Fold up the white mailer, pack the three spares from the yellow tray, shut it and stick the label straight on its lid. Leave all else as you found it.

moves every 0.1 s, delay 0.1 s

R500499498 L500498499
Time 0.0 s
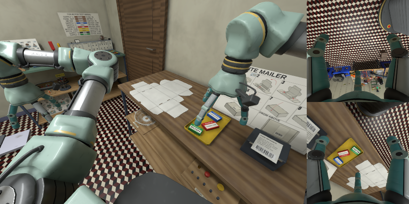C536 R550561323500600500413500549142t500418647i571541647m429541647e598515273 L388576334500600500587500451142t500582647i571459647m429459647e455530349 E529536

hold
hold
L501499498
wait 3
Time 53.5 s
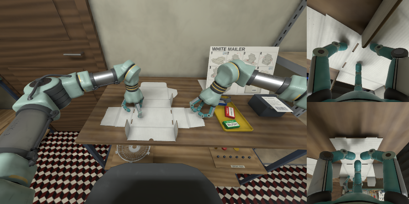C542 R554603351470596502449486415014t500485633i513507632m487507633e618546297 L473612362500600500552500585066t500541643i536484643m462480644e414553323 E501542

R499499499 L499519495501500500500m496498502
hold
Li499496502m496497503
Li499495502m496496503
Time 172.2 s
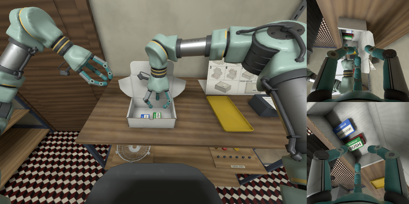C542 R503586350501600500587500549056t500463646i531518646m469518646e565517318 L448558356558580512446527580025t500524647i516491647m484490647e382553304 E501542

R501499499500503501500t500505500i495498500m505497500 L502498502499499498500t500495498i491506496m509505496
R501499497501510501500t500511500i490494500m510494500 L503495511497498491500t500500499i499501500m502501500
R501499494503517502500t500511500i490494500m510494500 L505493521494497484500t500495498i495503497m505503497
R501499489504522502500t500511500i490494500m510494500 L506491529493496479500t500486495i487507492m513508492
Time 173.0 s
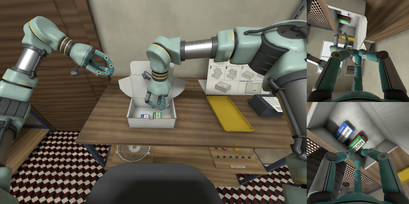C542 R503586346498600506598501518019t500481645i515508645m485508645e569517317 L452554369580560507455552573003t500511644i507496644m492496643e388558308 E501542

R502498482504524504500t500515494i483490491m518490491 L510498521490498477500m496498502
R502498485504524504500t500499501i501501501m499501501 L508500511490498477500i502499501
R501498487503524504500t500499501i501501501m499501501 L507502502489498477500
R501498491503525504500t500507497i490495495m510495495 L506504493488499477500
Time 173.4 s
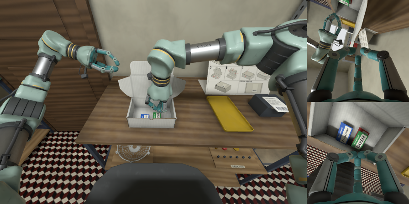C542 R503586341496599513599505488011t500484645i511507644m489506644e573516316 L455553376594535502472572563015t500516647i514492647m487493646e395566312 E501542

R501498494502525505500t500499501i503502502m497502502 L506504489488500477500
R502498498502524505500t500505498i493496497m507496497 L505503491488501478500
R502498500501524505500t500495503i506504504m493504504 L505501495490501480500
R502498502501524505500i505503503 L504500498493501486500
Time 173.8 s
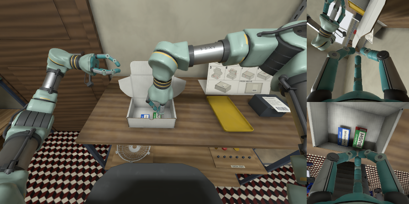C542 R503586340495599516591511461003t500489644i508504643m493504644e575517316 L457554373599511499492585553015t500516647i514492647m487493647e397578310 E501542

R502498503500524506500t500496503
R502498505500524506500
R502498505500524506500
R502498505500524505500
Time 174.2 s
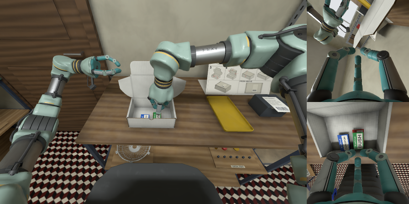C542 R503585341493598518578516440014t500485647i513508646m487507646e576518316 L457554373600504498497587550015t500516647i514492647m487493647e398580310 E501542

R502498504500524506500
R502498504501524506500e502502500
R502498503501524506500e503502500
R502498502501524506500 Le505500503
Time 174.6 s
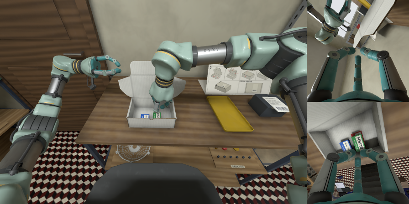C542 R504585343492598520555521419015t500485647i513508646m487507647e577519316 L457554373600504498498587550015t500516647i514492647m487493647e398581310 E501542

R502497501500524506500
R502498501500524507500
R502498501500524507500
R502498501500523507500
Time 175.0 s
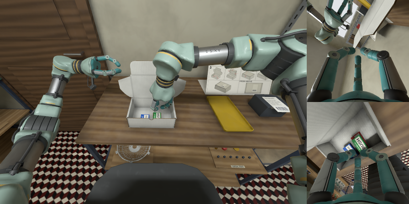C542 R504585344491597523529524407015t500485647i513508646m487507647e578521317 L457554373600504498497587550015t500516647i514492647m487493647e399581310 E501542

R502497501500523507500
R502497501500523507500
R502498501500524507500
R501498501500524507500
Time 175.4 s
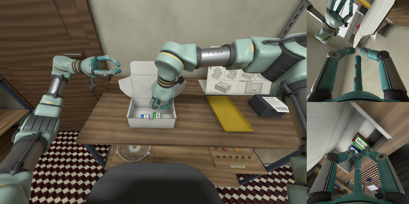C542 R504584345490596525504526403015t500485647i513508646m487507647e579522317 L457554373600504498497587550015t500516647i514492647m487493647e399581310 E501542

R501498501500524508500
R502498502500523508500
R502498502499523508500
R502498501499523508500
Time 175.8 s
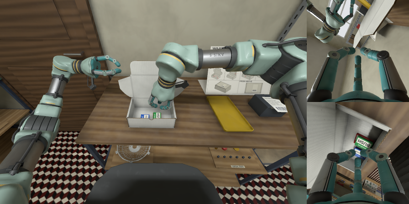C542 R505584346488595528473524407015t500485647i513508646m487507647e581525317 L457554373600504498497587550015t500516647i514492647m487493647e399581310 E501542

R502498501499523508500
R502498500500523509500
R502498499500521508500
R501498498500514506500
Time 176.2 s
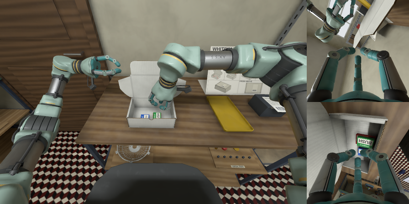C542 R505584346487594531447520417015t500485647i513508646m487507647e582527317 L457554373600504498497587550015t500516647i514492647m487493647e399581310 E501542

hold
hold
R501499499500501500500
hold
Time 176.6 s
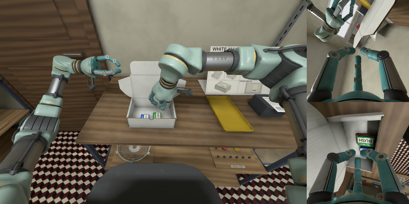C542 R505584346486594531442518421015t500485647i513508646m487507647e582528317 L457554373600504498497587550015t500516647i514492647m487493647e399581310 E501542

hold
hold
hold
L502498498
hold
hold
L502498498
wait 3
R498517506 L501499499
R496536512 L500499500
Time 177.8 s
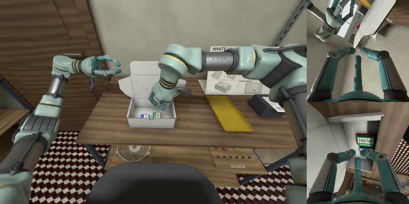C542 R505584347487594531441518421015t500485647i513508646m487507647e582528318 L457554373600504498497587550015t500516647i514492647m487493647e399581310 E501542

R496547516499500500500
R496545515 L503499500
R498535512 L517498498
R498526508 L532498497
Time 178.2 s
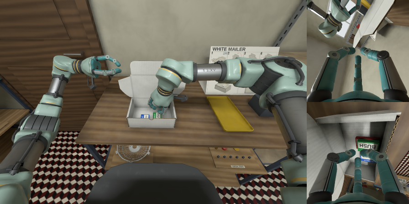C542 R503598352487594530441517421015t500485647i513508646m487507647e580539320 L457554374600504498497587550015t500516647i514492647m487493647e400581310 E501542

R500518504 L542498497
R501514501 L544498497502501499500
R501510500 L532498498508500499500
Ri505502503 L518499499515500499500
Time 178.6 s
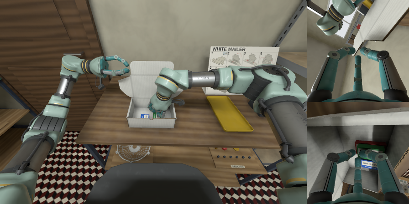C542 R503603354487594531441517421012t500485647i509506644m487507647e579541321 L468554373600504498498586550015t500516647i514492647m487493647e404584312 E501542

Ri507504505 L506499500521500500500
Ri508504505 L501498500524500500500
Ri510505506 L500498500524500500500
R501506500i511506507m499501501 L500498499524500499500
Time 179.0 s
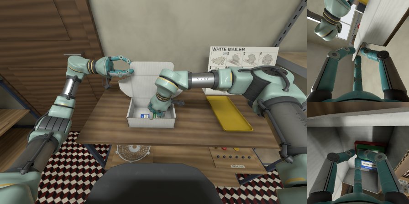C541 R503604354486594531441517421010t500485647i508504643m487507646e579542322 L472554374600504499498572569015t500516647i514492647m486493647e406585313 E501542

Ri512507507 L501498497524499500500
Ri513508507 L501499494524499500500e501508497
Ri515509507 L500499493524498500500m500499500
Ri516509508 L500499492524498500500
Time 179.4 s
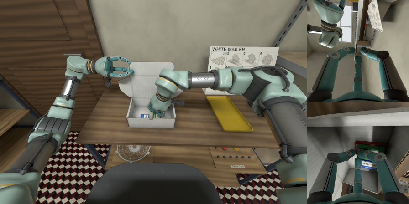C541 R503604354486594531441517421010t500485647i508504643m487507646e579542322 L472553373600503500498551586016t500516647i514492647m486494647e406587312 E501542

Ri517510508m498501501 L500500492524498500500m501498500
Ri519511509 L501500492524498500500i499502499
Ri520511509m498501501 L501501492524498500500i499503499m502497500
Ri521512509m499501501 L501502492524498500500i499504499m503497500
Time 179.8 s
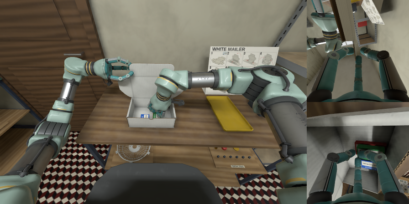C541 R503604354486594531441518421011t500485647i508505644m487508647e579542322 L472553371600503503496528596017t500516647i514489647m485494647e405590310 E501542

Ri522513509m501500500 L501502493524497501500i499505499
Ri523513509 L501503493524497501500i499507499m504496500
Ri524514509m501499499 L501504494524497501500m505495499
Ri524514509 L501505494524498502500i499508498m506495499
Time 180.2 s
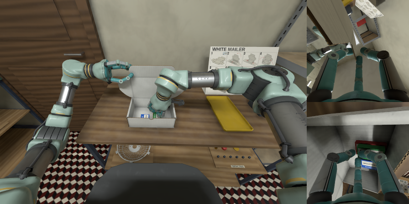C541 R503603354486594531441518421012t500485647i509505644m486508647e579542322 L472554368600501507493498600019t500516647i513487647m483496647e403594307 E501542

Ri525515509 L501506495524498502500i499509498
Ri526516509 L501507496524498502500e501511493
Ri527516509 L501508496524497502500m509493499e502512493
Ri528517509 L502509497524497502500i500511498
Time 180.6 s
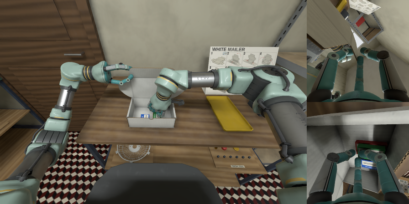C541 R503603355486594531441518421012t500485647i510505645m487508646e579542322 L472555366600500509491471595019t500516647i511487647m480497647e403597305 E501542

Ri528517509 L502509497525497503500i500511498m512492498
Ri529517509 L502509497525497503500i501512498m513492498
Ri530518509 L502508497525497503500i501510497m513492497
R502509498 L502508498524497503500m512491497
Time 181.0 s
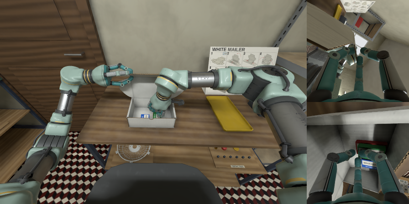C541 R503603355486594531441518421012t500485647i510506645m487508646e579542322 L472557365599499512489446583016t500516647i514493647m484495647e403600303 E501542

Ri531519508 L501507498524497503500m511490497
Ri532519508 L501507498524497503500i497506497
L500507498524497503500
Ri532519508 L500507499524497504500i495506497m507493499
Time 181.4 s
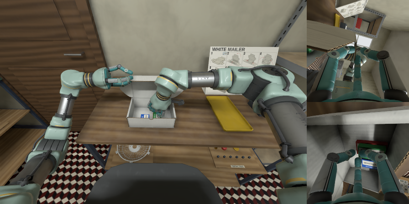C541 R503603355486594532441518421013t500485647i511506645m487508646e579542322 L472559364599499515489425566016t500516647i516494647m489491645e402603300 E501542

Ri532519508 L500507499524496504500m506493499
Ri533519508 L501507499523494504500i494505497e503511493
L501506500523493504500i493505497m505494500
Ri533520508 L501506500522493504500m504494500
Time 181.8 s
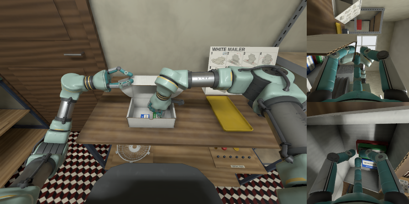C541 R502603355486594532441518421013t500485647i511506645m487508646e579542322 L472562364598498519490410543016t500516647i517494647m490491646e402606298 E501542

L501503500516495503500i492505497
Ri534520508 Lm503494500
Li491505496m503495500
Li491504496m502495500
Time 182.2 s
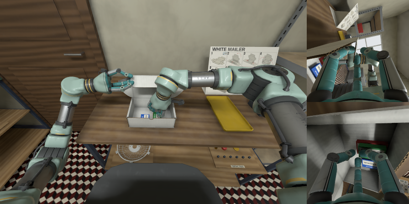C541 R503603355486594532441518421013t500485647i511506645m487508646e579542322 L472563364597497524491404527016t500516647i516493648m489491646e402608296 E501542

Ri534521508 Li491504495
Lm502495500
L501498500497501500500i491505495m502496500
Ri535521507 L501496500490502499500
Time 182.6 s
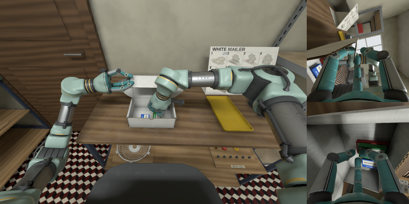C541 R503603355486594532441518421013t500485647i512507645m487508646e579542322 L472563364597497524491404527016t500516647i514492647m488491647e402608296 E501542

L500494500484503497500m502497500
L500494500480504496500
L500493500479505496500
L500493500479505496500
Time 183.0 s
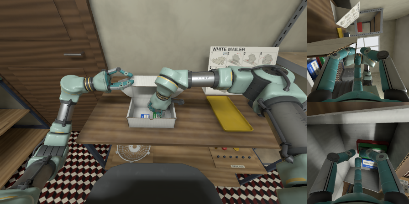C541 R502603355486594532441518421014t500485647i512507645m487508646e579542322 L472562364598498521489411544015t500516647i513492646m486491647e402605298 E501542

L499492500479505497500
L497493501479504497500i494505496m504497499
L496493502480503498500
Ri534520508 L495494502480503498500m504498499e501492507
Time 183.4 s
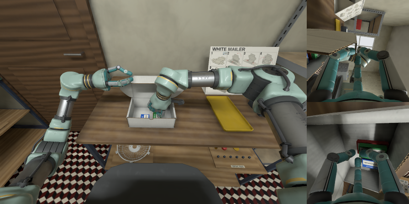C542 R502603355486594532441518421014t500485647i512507645m487508646e579542322 L471560364599499516489423562016t500516647i512492646m486491647e402603300 E501542

L494494502480503498500
L494493501480503498500i495506497
L492493502480503498500i496506497m505499498
Ri534519508 L490494502480503498500
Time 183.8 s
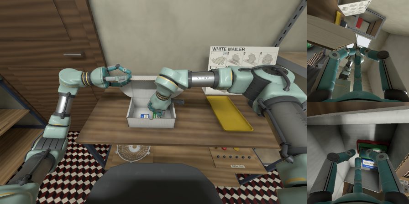C542 R502603355486594532441518421014t500485647i512507645m487508646e579541322 L470558365599500512490442581015t500516647i512492646m486491647e401599302 E501542

L488494503480503498500
L488495504480503499500i501500500m502500500
L488494504480503499500i504496503m498501501
L488494504481503499500m497502501
